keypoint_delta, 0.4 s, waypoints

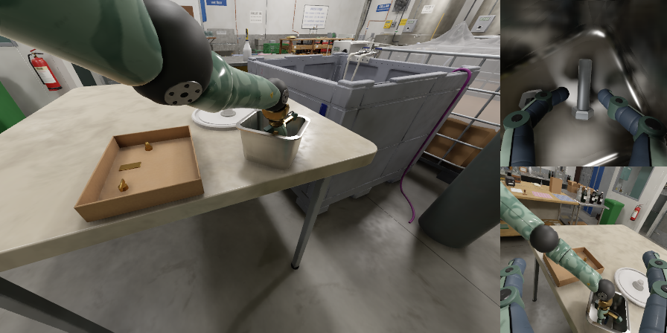R 202 -132 223, -96 9 25, 21 -32 92, 83, tips 0 -49 96, 0 49 97. L 88 271 438, 23 94 24, 53 8 -84, 21, tips 0 16 96, 0 -16 97. Camera 292, 0 61 80, 100 0 0

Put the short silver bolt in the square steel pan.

R500500500500500500500500500 L499448498497499505502500497t500500500i500500500
